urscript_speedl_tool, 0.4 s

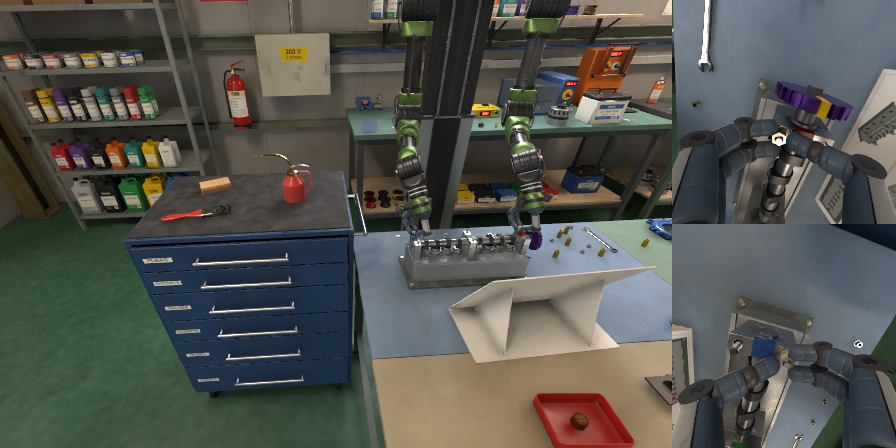R 260 648 896, -1 100 1, -43 -1 90, 7, tips 0 -12 129, 12 13 130, -12 10 130. L 630 648 916, 0 100 1, 26 1 -97, 6, tips 0 11 129, 12 -15 132, -12 -11 131. Base. Camera 802, -1 56 83, 100 2 0

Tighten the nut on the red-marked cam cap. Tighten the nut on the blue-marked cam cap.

speedl(in_tool([-0.008, 0.004, -0.001, 0.01, -0.01, -2.04]), a=5) # right
rq_move(222) # right
set_thumb([0.000, -0.004, 0.001]) # right
set_index([0.000, 0.003, 0.001]) # right
set_middle([0.000, 0.004, 0.001]) # right
speedl(in_tool([0.005, -0.004, -0.001, 0.00, -0.01, -1.84]), a=5) # left
rq_move(222) # left
set_thumb([0.000, 0.010, 0.001]) # left
set_index([0.000, -0.002, 0.000]) # left
set_middle([0.000, -0.012, 0.000]) # left
set_base([0.000, 0.000, 0.000])
